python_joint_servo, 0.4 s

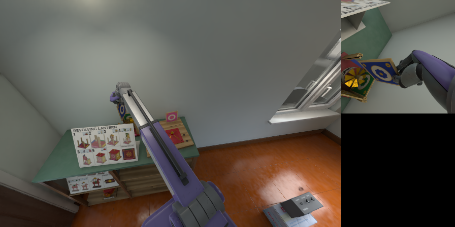R joints -1 102 223 17 -60 -70, 871 52 336, 42 -30 -86, 54 84 -3, 0, tips 15 39 123, 24 55 121, 7 54 123, -9 29 71, -17 31 63. Torso joints 670. Base. Camera 28 125 860, 64 -42 -65, -55 -84 0
arm.servo_j([-0.015, 1.785, 0.223, 0.303, -1.051, -1.225])
arm.gripper.move(0.000)
arm.move_thumb(0.015, 0.039, 0.123)
arm.move_index(0.024, 0.055, 0.121)
arm.move_middle(0.007, 0.054, 0.123)
arm.move_ring(-0.009, 0.029, 0.071)
arm.move_little(-0.017, 0.031, 0.063)
torso.move(0.670)
base.move(0.000, 0.000, 0.000)

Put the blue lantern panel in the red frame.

arm.servo_j([-0.033, 1.769, 0.254, 0.411, -1.083, -1.387])
arm.move_thumb(0.016, 0.046, 0.120)
arm.move_index(0.023, 0.053, 0.121)
arm.move_middle(0.006, 0.049, 0.121)
arm.move_ring(-0.009, 0.029, 0.070)
arm.move_little(-0.017, 0.031, 0.064)
